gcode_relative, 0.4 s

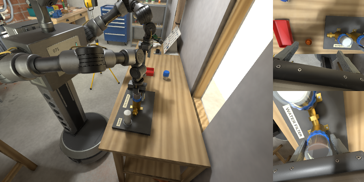R 550 61 122, 0 0 -100, 99 12 1, 67. L 519 308 278, 0 0 -100, 0 -100 0, 110. Base. Camera 742 -485 692, -26 70 -66, 93 37 4

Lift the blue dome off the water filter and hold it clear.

T1 G91 G1 X0.4 Y0.7 Z0.5 A0.1 B0.2 C-42.9 S46.8
